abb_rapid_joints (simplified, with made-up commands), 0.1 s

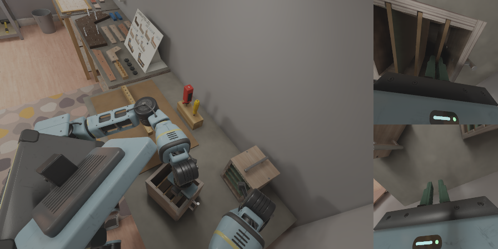R joints 144 19 -102 53 107 -97 -61, 661 -191 183, 0 -1 -100, 100 8 0, 14. L joints 139 7 -89 87 104 -93 115, 487 -31 143, 0 0 -100, 57 -82 0, 5. Torso joints 288. Base. Camera 365 -263 944, 24 56 -79, 96 -25 11
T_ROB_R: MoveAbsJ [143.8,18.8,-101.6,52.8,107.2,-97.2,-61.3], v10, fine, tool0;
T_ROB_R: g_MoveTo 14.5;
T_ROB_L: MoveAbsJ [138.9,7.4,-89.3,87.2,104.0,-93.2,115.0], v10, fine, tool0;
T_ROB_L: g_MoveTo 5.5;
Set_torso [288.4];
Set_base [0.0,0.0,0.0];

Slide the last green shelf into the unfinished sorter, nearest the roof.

T_ROB_R: MoveAbsJ [143.7,18.7,-101.6,52.6,107.2,-97.3,-61.4], v10, fine, tool0;
T_ROB_L: MoveAbsJ [138.8,7.2,-89.6,87.0,104.0,-93.4,115.0], v30, fine, tool0;
T_ROB_L: g_MoveTo 22.5;
Set_base [0.0,-0.1,0.0];
